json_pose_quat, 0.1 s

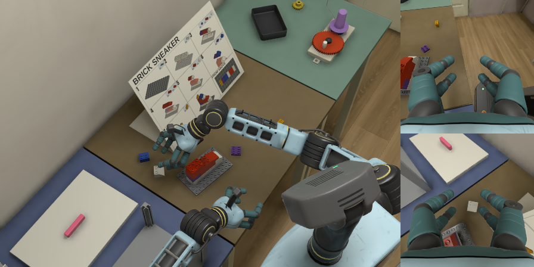R 615 4 114, 29 69 -67, 92 -39 -1, 45, tips 19 -31 131, 19 31 131, -19 30 131, -19 -30 131. L 326 -69 150, 4 -82 -57, -100 -5 0, 44, tips 19 30 131, 19 -30 131, -19 -29 131, -19 30 131. Base. Camera -96 421 1446, 44 -35 -83, -64 -77 -2
{"right": {"position": [0.615, 0.004, 0.114], "rotation": [0.229, -0.762, -0.503, -0.338], "gripper": 0.045, "thumb": [0.019, -0.031, 0.131], "index": [0.019, 0.031, 0.131], "middle": [-0.019, 0.030, 0.131], "ring": [-0.019, -0.030, 0.131]}, "left": {"position": [0.326, -0.069, 0.150], "rotation": [0.317, 0.642, -0.612, 0.336], "gripper": 0.044, "thumb": [0.019, 0.030, 0.131], "index": [0.019, -0.030, 0.131], "middle": [-0.019, -0.029, 0.131], "ring": [-0.019, 0.030, 0.131]}, "base": [0.000, 0.000, 0.000]}

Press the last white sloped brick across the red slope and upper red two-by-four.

{"right": {"position": [0.639, 0.025, 0.084], "rotation": [0.184, -0.809, -0.443, -0.340], "gripper": 0.043, "thumb": [0.019, -0.030, 0.131], "index": [0.019, 0.030, 0.131]}, "left": {"thumb": [0.019, 0.030, 0.132], "index": [0.019, -0.031, 0.131], "ring": [-0.019, 0.029, 0.131]}}
